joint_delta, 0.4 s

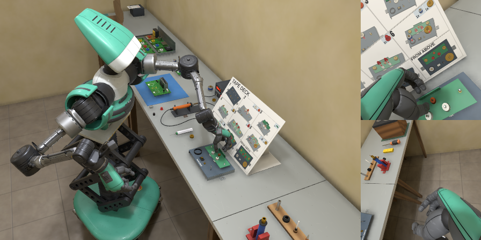R joints 139 128 -101 128 94 -84 80, 362 -421 201, 31 73 -61, 54 -66 -52, 15, tips 15 26 124, 15 68 125, 7 44 74, -10 41 66, -22 39 59. L joints 106 13 -105 80 66 -86 115, 597 22 49, -2 -11 -99, -72 -69 9, 26, tips 15 -26 124, 24 -67 126, 7 -67 125, -10 -41 65, -21 -40 59. Torso joints 193. Base. Camera 782 -1163 1096, -25 76 -60, 95 32 2

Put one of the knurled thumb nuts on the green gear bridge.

R499501498501499501500501t500500500i500500500m500500500r500500500l500500500 L565542529556547440492499i500500500m500500500r500501501l500500500 T501 B500500500
